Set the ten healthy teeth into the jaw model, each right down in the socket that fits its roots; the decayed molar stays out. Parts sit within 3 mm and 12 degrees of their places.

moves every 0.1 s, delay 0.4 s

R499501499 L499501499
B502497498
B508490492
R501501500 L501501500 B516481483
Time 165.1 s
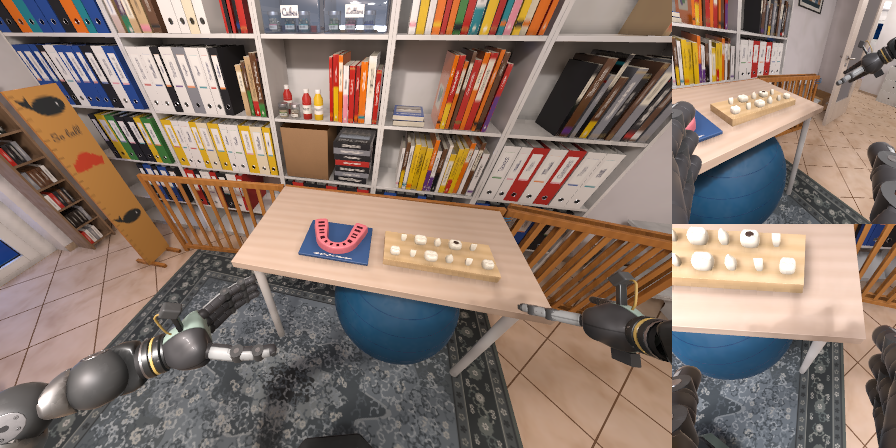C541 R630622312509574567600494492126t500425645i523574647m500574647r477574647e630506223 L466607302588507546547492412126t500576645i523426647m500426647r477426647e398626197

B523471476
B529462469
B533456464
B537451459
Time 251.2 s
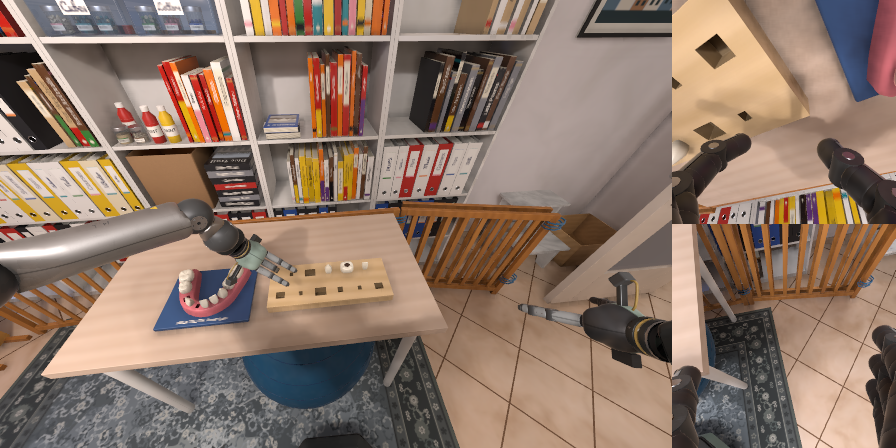C541 R630622312509574567600494492126t500425645i523574647m500574647r477574647e630506222 L450648367521591535416499554050t500535645i523399631m500467647r477398629e386565291

L536501507500519500500e530493520
L535501506500518500500
L536501507500518500500
L539503507499518500500
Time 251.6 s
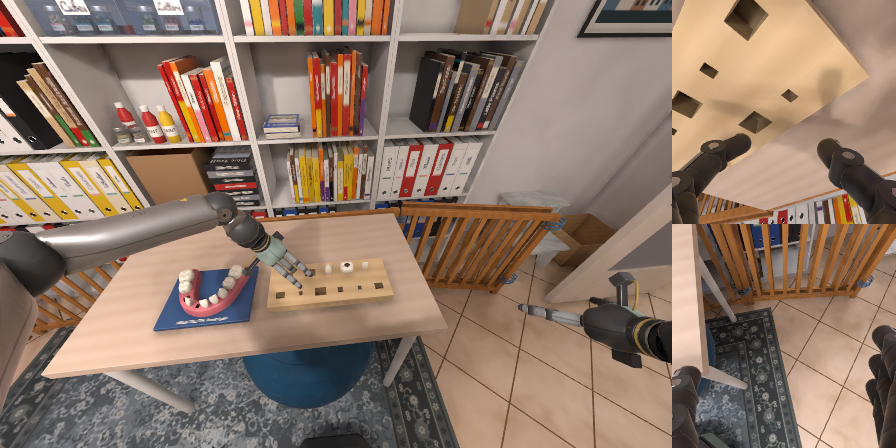C541 R630622312509574567600494492126t500425645i523574647m500574647r477574647e630506222 L466649370530592527434499575050t500535645i523399631m500467647r477398629e396566299

L541504507500515500500
L534507505500509500500
L524510503500505500500
L511507502
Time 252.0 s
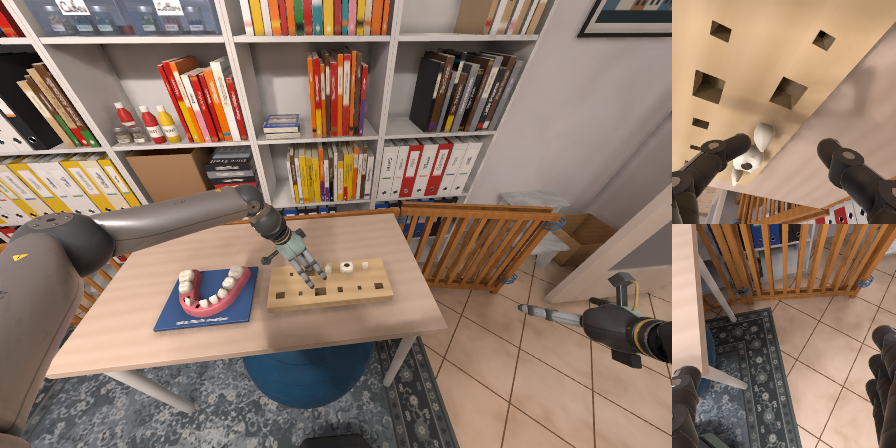C541 R630622312509574567600494492126t500425645i523574647m500574647r477574647e630506222 L482649373536592517458500591050t500535645i523399631m500467647r477398629e412564308

L503503500
hold
hold
hold
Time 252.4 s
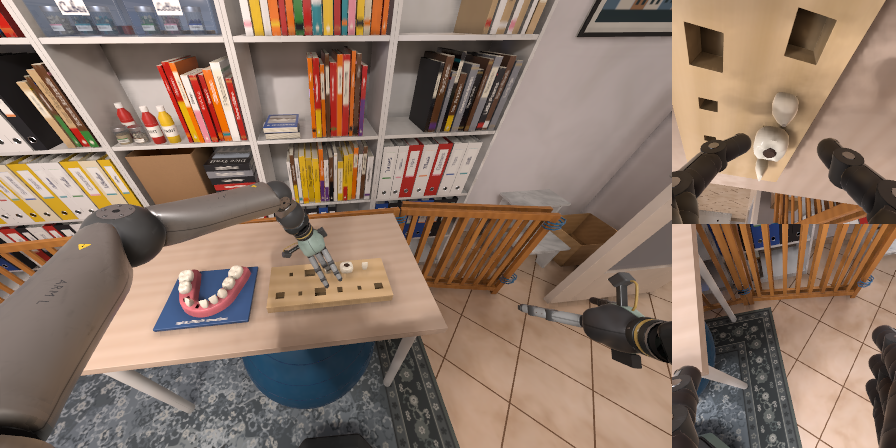C541 R629622312509574567600495492126t500425645i523574647m500574647r477574647e630506222 L495652375537592511470501595050t500535645i523399631m500467647r477398629e423566311

hold
L499500499
L498500499
hold
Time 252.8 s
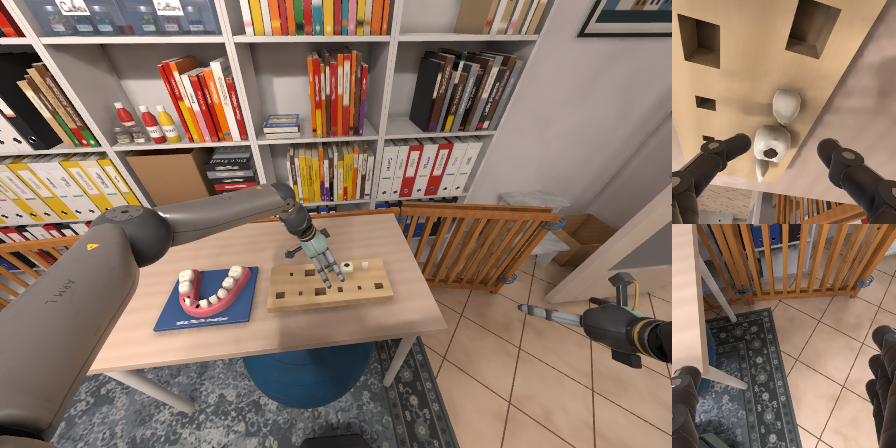C541 R630622312509574567600494492126t500425645i523574647m500574647r477574647e630506222 L496653375537592512470500595050t500535645i523399631m500467647r477398629e423566311

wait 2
L499507498t500496500i500498498m500504500
L499515498t500495500m500505500
L499520498t500495500m500505500
L499520498t500495500m500505500
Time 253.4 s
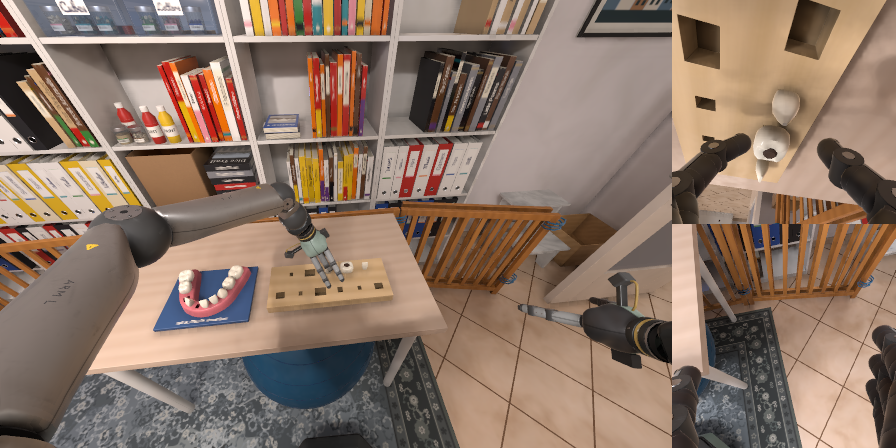C541 R630622312509574567600494492126t500425645i523574647m500574647r477574647e630506222 L496653375537592512470500595050t500535645i523399631m500467647r477398629e423566311

L499516498t500494500m500505500
L498512499t500494500m500505500
L499507499t500494500m500505500
L499504499t500494500m500505500
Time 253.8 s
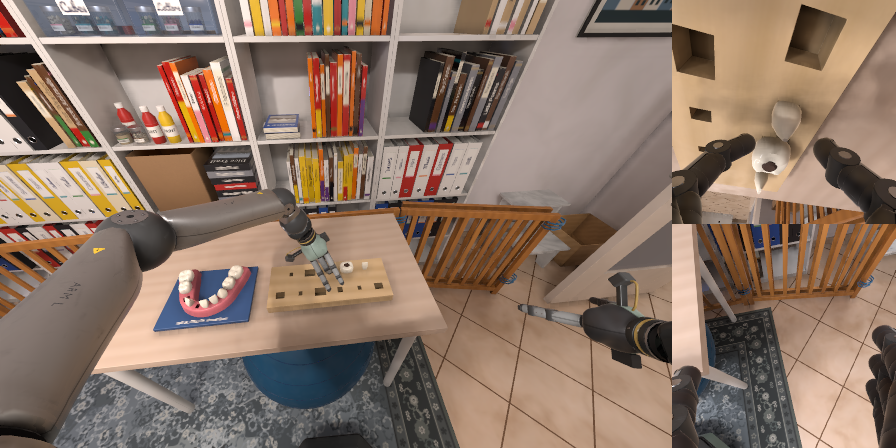C541 R630622312509574567600494492126t500425645i523574647m500574647r477574647e630506222 L495659375537592511470500595042t500531645i523400632m500471647r477398629e424570311

L499502499t500494500m500505500
Lt500494500m500505500
Lt500494500m500505500
Lt500499500m500501500
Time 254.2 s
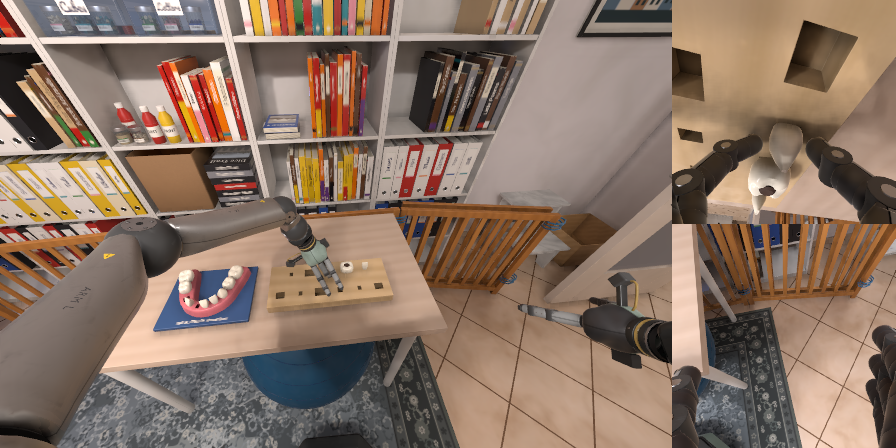C541 R630622312509574567600494492126t500425645i523574647m500574647r477574647e630506222 L495663375537592511470500595030t500525645i523400632m500477647r477398629e425572311

L500501499t500496498i500498498m500506498r500502501
Lt500495498i500501501m500507497r500505504
L500500499t500494498i500503503m500508497r500506505
L499496499i500504503r500506505
